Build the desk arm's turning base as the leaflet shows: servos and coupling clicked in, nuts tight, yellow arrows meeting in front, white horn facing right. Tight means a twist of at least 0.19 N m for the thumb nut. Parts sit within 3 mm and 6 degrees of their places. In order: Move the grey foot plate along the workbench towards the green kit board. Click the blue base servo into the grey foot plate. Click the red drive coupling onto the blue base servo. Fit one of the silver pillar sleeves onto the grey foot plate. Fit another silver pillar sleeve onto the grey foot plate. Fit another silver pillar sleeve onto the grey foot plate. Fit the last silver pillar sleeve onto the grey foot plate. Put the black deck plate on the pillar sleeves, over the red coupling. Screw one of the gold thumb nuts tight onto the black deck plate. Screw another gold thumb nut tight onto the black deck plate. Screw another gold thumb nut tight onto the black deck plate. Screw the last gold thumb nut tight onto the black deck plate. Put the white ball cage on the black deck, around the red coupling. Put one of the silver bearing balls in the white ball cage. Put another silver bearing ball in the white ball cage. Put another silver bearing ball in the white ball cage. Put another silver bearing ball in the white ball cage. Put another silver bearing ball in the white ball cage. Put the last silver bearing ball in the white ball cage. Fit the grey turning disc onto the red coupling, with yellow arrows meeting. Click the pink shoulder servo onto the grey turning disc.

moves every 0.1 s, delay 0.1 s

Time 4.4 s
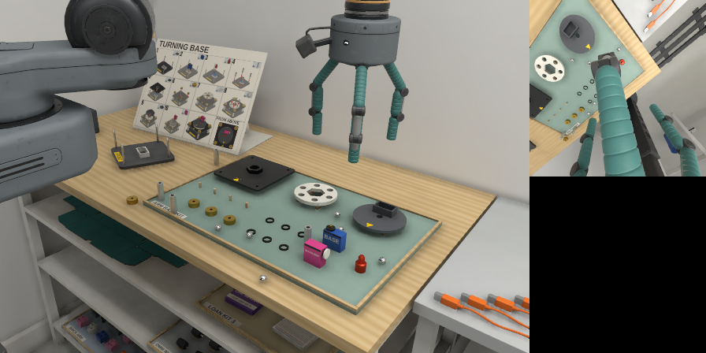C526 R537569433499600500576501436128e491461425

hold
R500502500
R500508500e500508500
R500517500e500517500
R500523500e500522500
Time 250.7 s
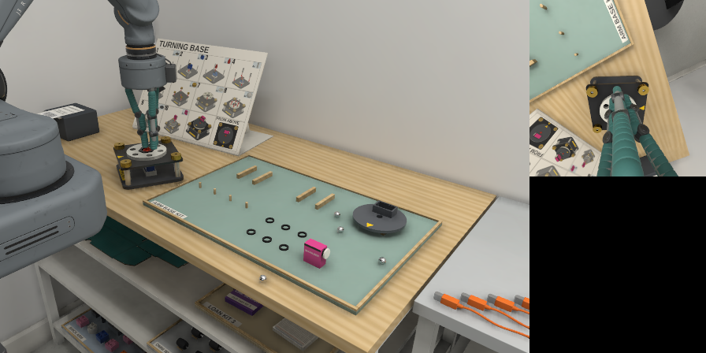C526 R430599515500600499457499410012e407493474

R470505531501502500500
R477513523
R487516513501502501500
R495514505
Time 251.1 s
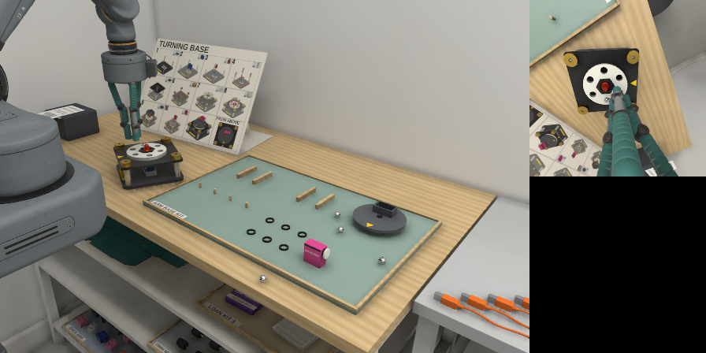C526 R418602527500600499455499411012e403498481

R500508501
hold
hold
hold
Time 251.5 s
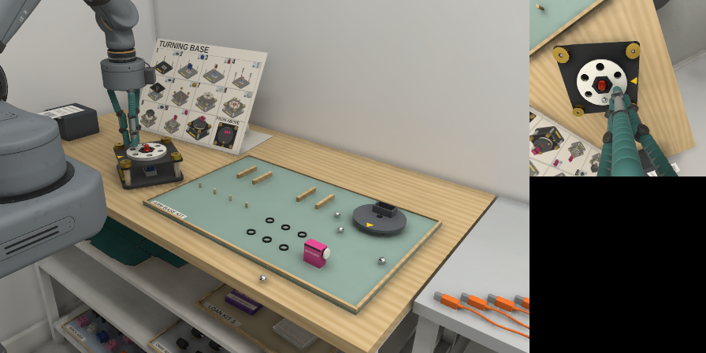C526 R418605528499600500454500411012e403499482

R500503499
R500506498
R500508498
R500507499
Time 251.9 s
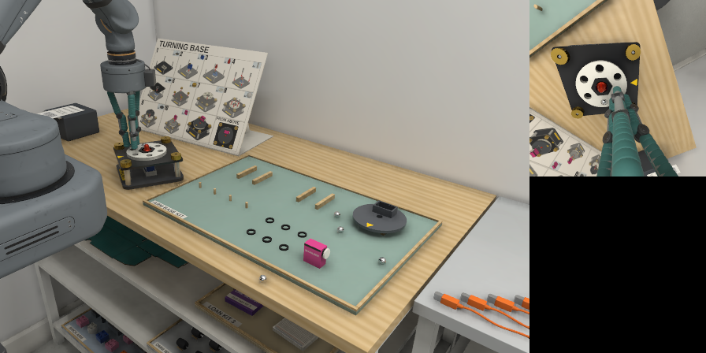C526 R418607527499600500454500411012e403500482

R500505500
R500502500
hold
hold
R500500500500500500510
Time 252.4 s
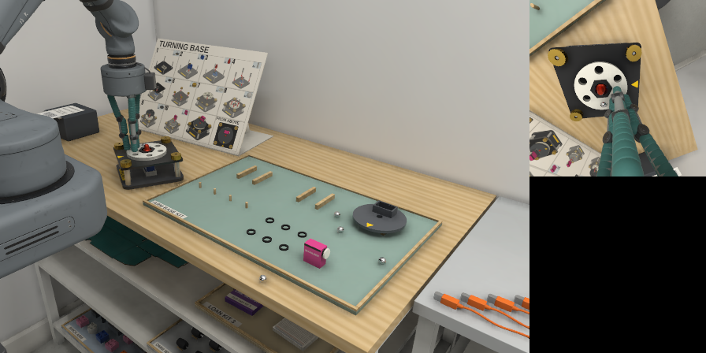C526 R418608527500600500454500411012e403501482

R500500500500500500509
hold
hold
R501495500
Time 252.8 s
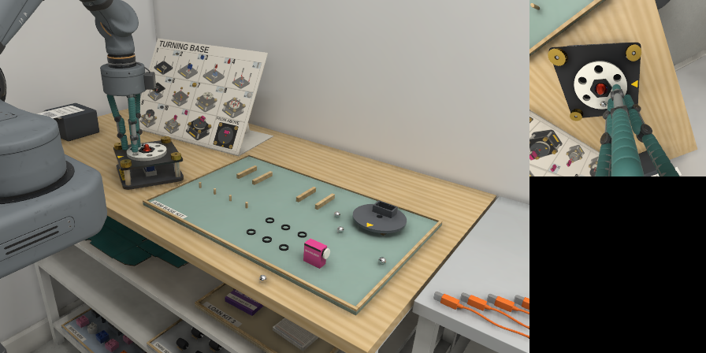C526 R418608527500600500454500411021e403501482

R501485500
R506473498
R515465493
R528472487500500500505
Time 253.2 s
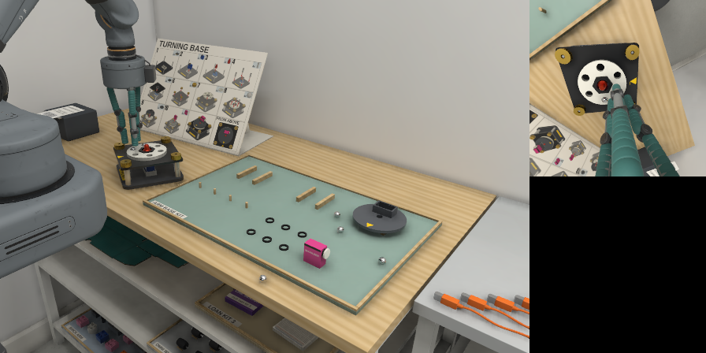C526 R420600526500600500454500411022e404495478

R541489482e520495489
R549502479499500500500
R550507477
R550508477
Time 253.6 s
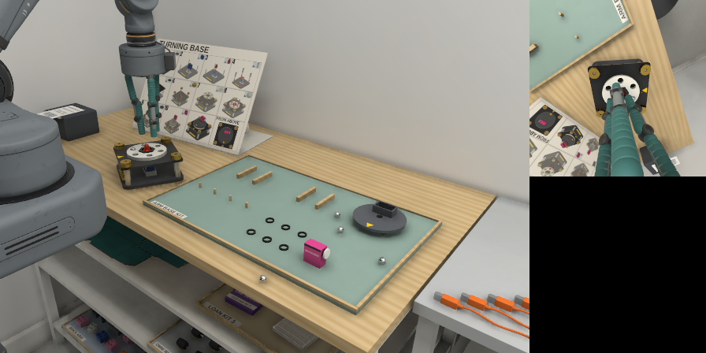C526 R437596518499600500454500411027e414493474

R550509477
R550509477
R550509477
R550508477
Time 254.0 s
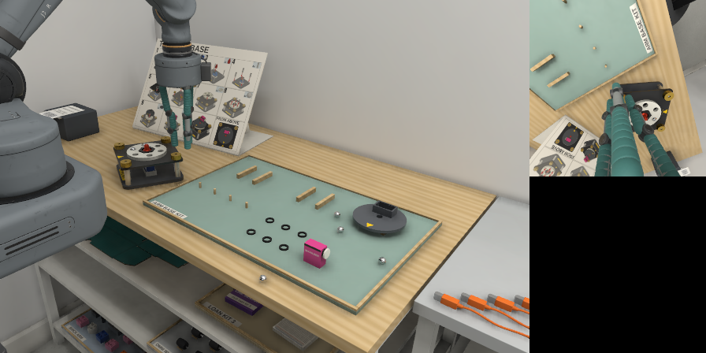C526 R459600509499600500454500411027e428495472

R550508477
R550508477
R550508478e534513494
R550509478
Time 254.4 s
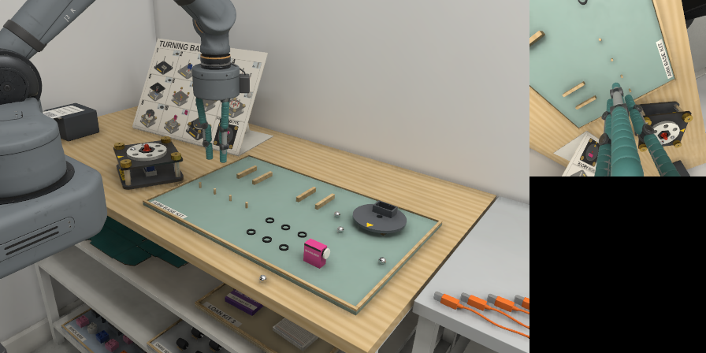C526 R480603499499600500454500411027e443498470

R549509477
R550508477
R550508477
R549508478
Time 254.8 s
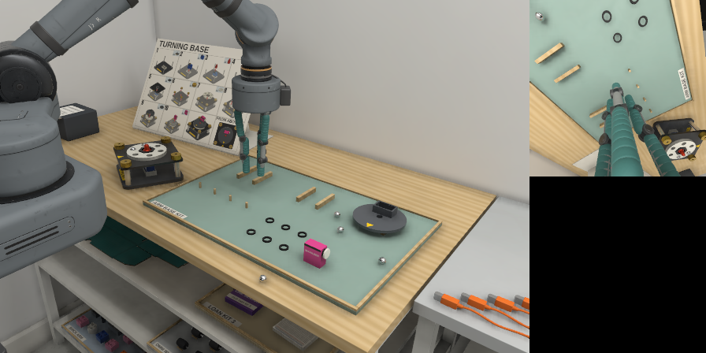C526 R502607489499600500454499411027e459504466

R550509478
R550509478
R549509477
R545508479
